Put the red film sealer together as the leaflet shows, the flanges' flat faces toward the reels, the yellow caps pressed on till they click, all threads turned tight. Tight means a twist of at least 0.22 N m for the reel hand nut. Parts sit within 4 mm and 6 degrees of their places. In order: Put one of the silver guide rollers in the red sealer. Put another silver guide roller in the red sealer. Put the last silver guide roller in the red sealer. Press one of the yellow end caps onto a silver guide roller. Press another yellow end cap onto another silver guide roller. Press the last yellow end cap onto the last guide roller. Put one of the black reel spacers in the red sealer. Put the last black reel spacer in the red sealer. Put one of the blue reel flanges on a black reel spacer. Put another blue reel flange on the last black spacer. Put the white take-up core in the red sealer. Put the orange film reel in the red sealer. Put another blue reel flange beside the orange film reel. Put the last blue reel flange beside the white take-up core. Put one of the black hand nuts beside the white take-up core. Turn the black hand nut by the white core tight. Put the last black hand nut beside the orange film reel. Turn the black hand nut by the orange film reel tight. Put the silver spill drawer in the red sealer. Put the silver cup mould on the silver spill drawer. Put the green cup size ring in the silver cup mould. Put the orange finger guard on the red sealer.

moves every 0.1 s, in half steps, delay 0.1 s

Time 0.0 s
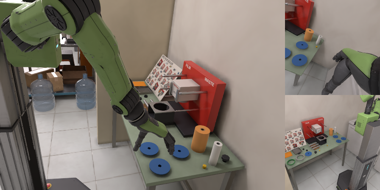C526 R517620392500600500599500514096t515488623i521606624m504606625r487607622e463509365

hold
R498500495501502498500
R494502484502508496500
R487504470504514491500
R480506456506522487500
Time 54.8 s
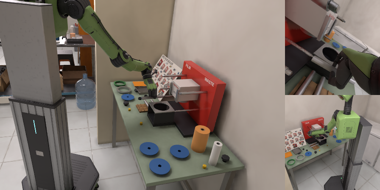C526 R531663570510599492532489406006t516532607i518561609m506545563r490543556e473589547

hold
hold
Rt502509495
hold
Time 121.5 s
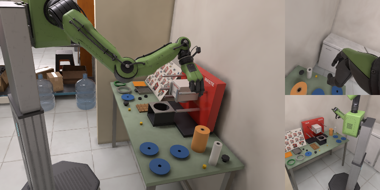C526 R569598464524597505523499403045t518511624i518588626m505555609r490541566e487574456

Rt497484498i504508499m502533507
Rt498493498i502504499m501516500
Ri501503499
hold
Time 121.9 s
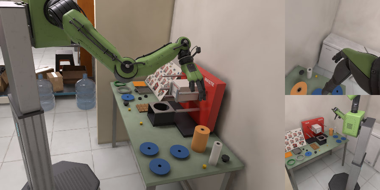C526 R569598464524597505523499403096t516488623i523604625m506604626r490541566e487574456

R500504500
R500510500e500512500
R499520502e500522500
R499526502e500528500
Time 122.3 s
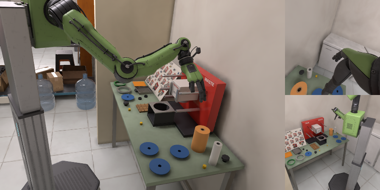C526 R569599464524597505523499403096t515488623i523606624m506606626r490541566e487577456

R500532500e500532500
R500540500e500538500
R500546500e498542499
R500550500e498544499
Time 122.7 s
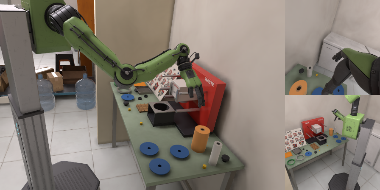C526 R569607464524597505523499403096t515488623i523606624m506606626r490541566e487585456

R500544500e498542499
R499538502e500540500
R499540502e500540500
R500540500e500540500
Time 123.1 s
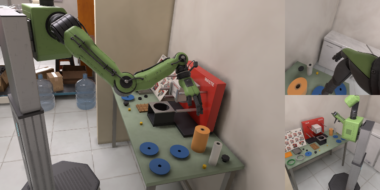C526 R569617464524597505523499403096t515488623i523606624m506606626r490541566e487594456

R500540500e500540500
R500540500e500540500
R500538500e500540500
R499536502e500540500
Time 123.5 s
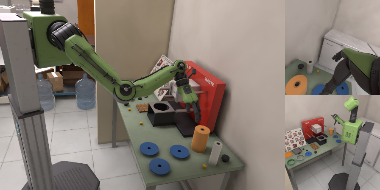C526 R569626464524597505523499403096t515488623i523606624m506606626r490541566e487603456

R499540502e500540500
R500540500e500540500
R500540500e500540500
R500538500e500540500
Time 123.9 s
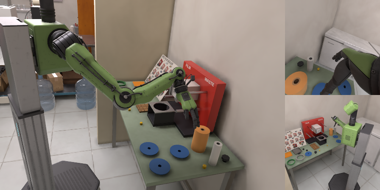C526 R569635464524597505523499403096t515488623i523606624m506606626r490541566e487612456

R500540500e500540500
R500540500e500540500
R500540500e500540500
R499540502e500542500
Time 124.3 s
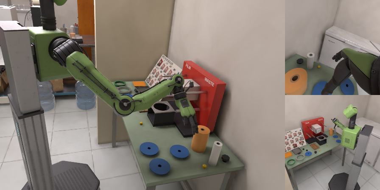C526 R569644464524597505523499403096t515488623i523606624m506606626r490541566e487620456

R499540502e500542500
R500540500e500542500
R500540500e500542500
R500540500e500542500
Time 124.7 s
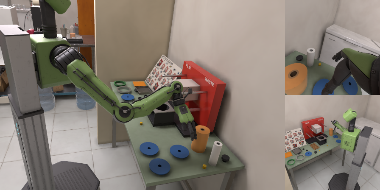C526 R569653464524597505523499403096t515488623i523606624m506606626r490541566e487630456

R500544500e500542500
R500542500e500542500
R499544502e500544500
R499540502e500542500
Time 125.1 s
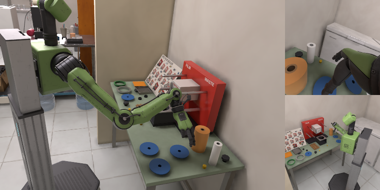C526 R569662464524597505523499403096t515488623i523606624m506606626r490541566e487639456

R500540500e500540500
R500540500e500540500
R500540500e500542500
R500536500e500542500
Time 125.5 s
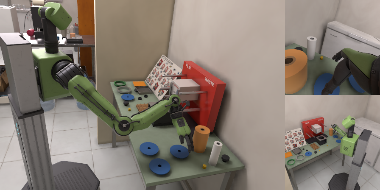C526 R569671464524597505523499403096t515488623i523606624m506606626r490541566e487648456

R500530500e503538499
R498522499e502528501
R498512499e500516500
hold
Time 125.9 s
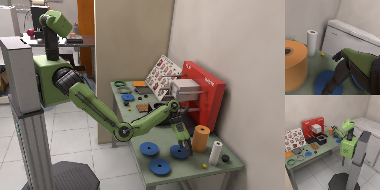C526 R569677464523597505523499403096t515488623i523606624m506606626r490541566e487654456

R499502502
hold
hold
hold
R513480475498502499500t500503501i500497501m500497500
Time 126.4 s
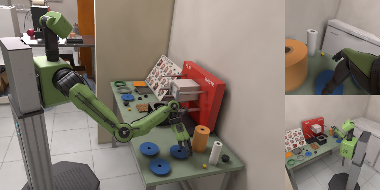C526 R569677464524597505523499403096t515488623i523606624m506606626r490541566e487654456

R530462448496504498500t500511501i500488501m500489499
R554466428494494504500t500511501i500488500
R569484421493480510500t500513500i500490499m500489500
R564502432494472513500t499511500i500490500m500487501
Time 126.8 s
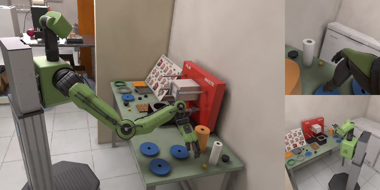C526 R579671450520598502528497404077t516500624i523592625m506594625r490541566e492645455

R549516450494470513500t499512500i500487500m500488500
R531518470496478509500t500513500i500487500m500488500
R516512483498486504500t500511500i500488500m500488500
Rt500510500i500495500m500489500
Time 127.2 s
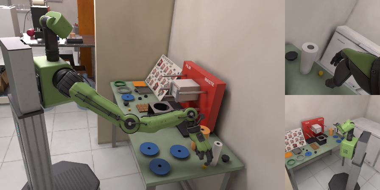C526 R586675442512599503544497410046t515516624i523576625m506578626r490541566e496640457

R503500499498498499500t500502500i500495500m500494500
Rt500503500
Rt500501500i500499500m500499500
Rt500502500i500499500
Rt501505499i500497500m500497499r500500499
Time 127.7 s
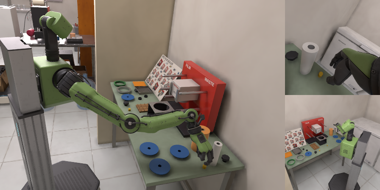C526 R587675442512599502545497411035t515521625i523571625m506571625r490541566e496640456

Rt500502500i500499500m500500499r500499500
Rm500501500
hold
hold
R515520507503496497500r500501500
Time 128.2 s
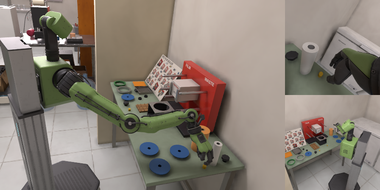C526 R587675442512599502545497411033t515523624i523570625m506571625r490540566e496640456

R527538512509494495500
R525544513509494495500
R517538510504494495500
R508534506
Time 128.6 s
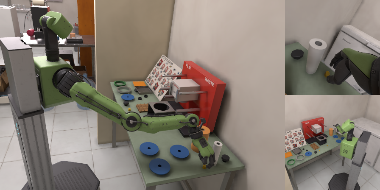C526 R592683444515599508549500413033t515523624i523570625m506571625r490541566e497640460

R503530503501498498500
R500524500500498500500
R500518500
hold
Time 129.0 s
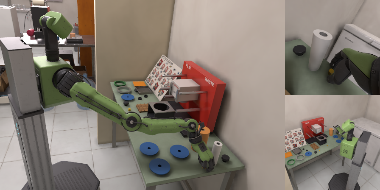C526 R592689444515598509550500414033t515523624i523570625m506571625r490541566e497641461

R500502500500500500500
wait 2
Rt500505500i500495500m500496500
hold
Rt500505500i500495500m500496500
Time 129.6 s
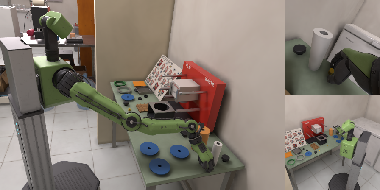C526 R592689444515598509550500414028t515525625i523568625m506569625r490541566e497641461

R499502502t500505500i500495500m500496501
Rt500505500i500495500m500496501
Rt500504500i500495500m500496500
Rt500505500i500495500m500495500
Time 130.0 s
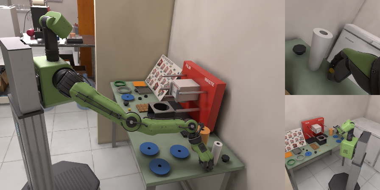C526 R592688444515598508550500414017t515531625i523561625m506564625r490541566e497641461

Rt500500499m500495500
Ri500500499m500495500
Rm500495500
Rt500500501i500501500m500495500
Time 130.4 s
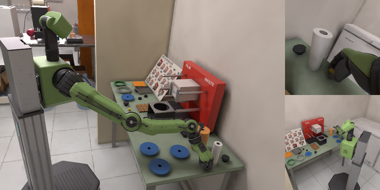C526 R592689444515598508550500414013t515531624i524560625m506559625r490541566e497641461

Rt500506499i500496499m500499499r500500499
Rt501514496i499493498m499497498r500500497
Rt502518494i499491497m499495497
Rt502514496i498493498m500495498r500500497
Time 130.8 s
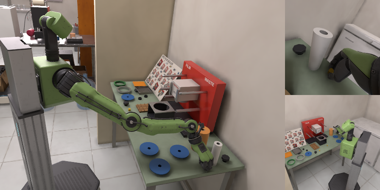C526 R592689445515598509550500414010t515533624i524559625m506557624r490541564e497641461

Rt502514495i498491497r500500497
Rt501509497i498493498m500497499r500500497
Rr500500497
Rr500501497
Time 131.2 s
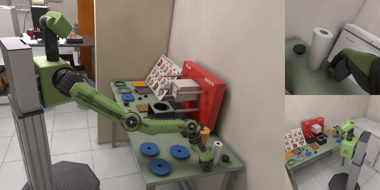C526 R592689445515598509550500414010t515533624i523559625m506557624r490541561e497641461

R500494500
R500484500r500501497
R501466498496498498500
R498448495492496499500
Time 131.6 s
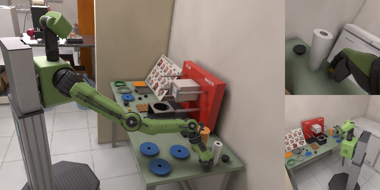C526 R592687445515599508550500414010t515533624i523559625m506557624r490542558e497640461

R492450490482490492500r500501499
R482468492470478484500
R470490508462464483500t501510497
R460500530464456484500t501512496i499492497m500496498
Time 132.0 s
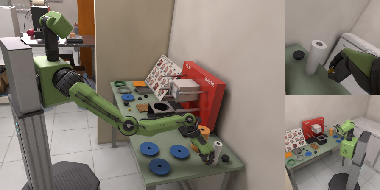C526 R589678443523597493560480422010t515533624i523559625m506557625r490543556e489648449

R452504553466452487500t501514496i499491497
R446504570472448489500m500495498
R442498586475444493500t502514495
R436490598476444494500
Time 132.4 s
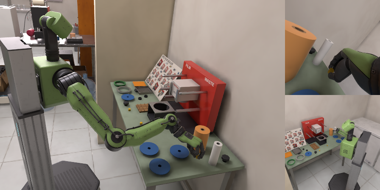C526 R579678454537591481580458456009t514534624i524559625m506557624r490543556e476651433

R433480604478444495500
R437470605478442495500
R441464605477442492500
R448462601478444490500
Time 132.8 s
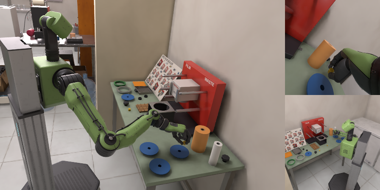C526 R565672476549585484587450501009t515534623i524559625m507557625r490543556e472647425

R457464595480446486500
R467468588479446484500
R478474582479446479500
R487478577478448475500
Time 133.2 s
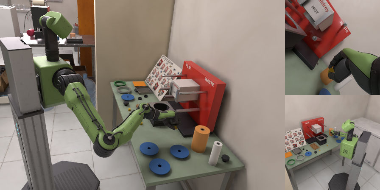C526 R557664496563577493572445543009t515534623i524559625m507557625r490543556e471649426

R495484570481450469500
R501488566484450467500
R503492561487454461500
R506498555489458456500
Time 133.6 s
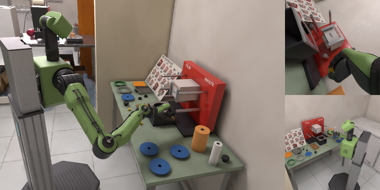C526 R556660512579560509536441572009t515534623i524559625m507557625r490543556e469655429

R505504548493462453500
R499510541496468450500t502513496i498490496
R495512531499474453500
R493512521501482463500
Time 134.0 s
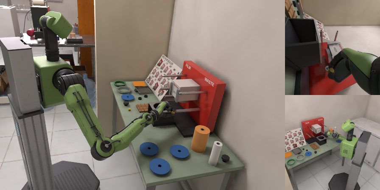C526 R557660523591531529495440580009t515534623i524558625m507557625r490543556e465665437

R492510512503490475500t502509498i498493498m499497499
R495506506502494486500
R497502501501498492500m500498499
hold
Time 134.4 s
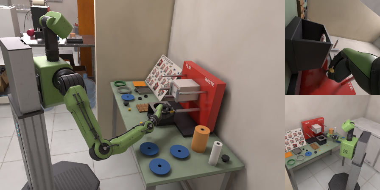C526 R556661525592515536479442579010t515533624i524559625m506557625r490543556e463668440

R500500500500500500500
hold
hold
hold
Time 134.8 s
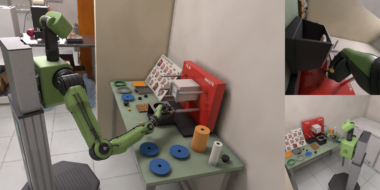C526 R556661525592514536478442578010t515533624i524559625m506557625r490543556e463669440

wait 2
R502500501502500501500
R505498502504500500500
R514498504510500502500
R519498506514500504500
